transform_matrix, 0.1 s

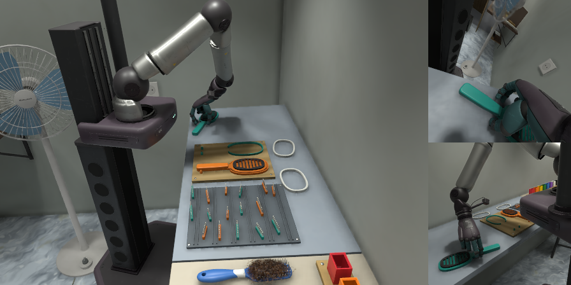R 167 362 14, 0 0 -100, -100 7 0, 43, tips 15 17 124, 24 76 125, 6 76 125, -10 40 66, -21 40 59. Base. Camera 604 -876 647, -26 83 -49, 96 27 -6
matrix: -0.069 -0.998 0.004 0.167 -0.998 0.069 -0.002 0.362 0.001 -0.005 -1.000 0.014; gripper: 0.043; thumb: 0.015 0.017 0.124; index: 0.024 0.076 0.125; middle: 0.006 0.076 0.125; ring: -0.010 0.040 0.066; little: -0.021 0.040 0.059
base: 0.000 0.000 0.000

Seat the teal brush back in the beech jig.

matrix: -0.070 -0.998 0.006 0.167 -0.998 0.070 0.000 0.362 0.000 -0.006 -1.000 0.007; middle: 0.007 0.076 0.125; ring: -0.010 0.040 0.065
